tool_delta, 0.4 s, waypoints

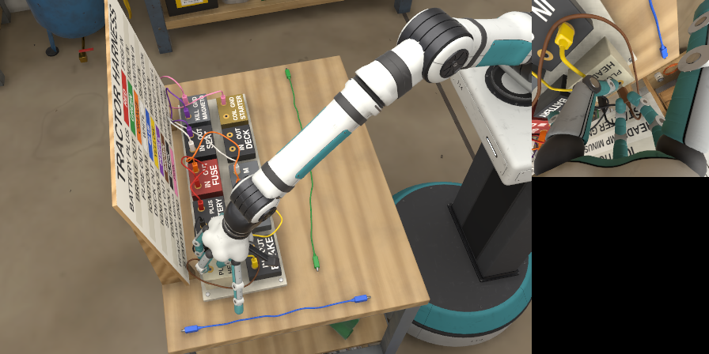R -166 1076 490, -42 91 -8, -89 -42 -16, 22, tips 0 -18 147, 113 -36 129, 11 16 147, -11 16 147, -109 -35 132. Base. Camera 1171, -4 84 55, 100 5 0

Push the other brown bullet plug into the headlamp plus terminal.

R500495498530500500484t500501499i499500500m484495493r516495493l496499496 B500500500
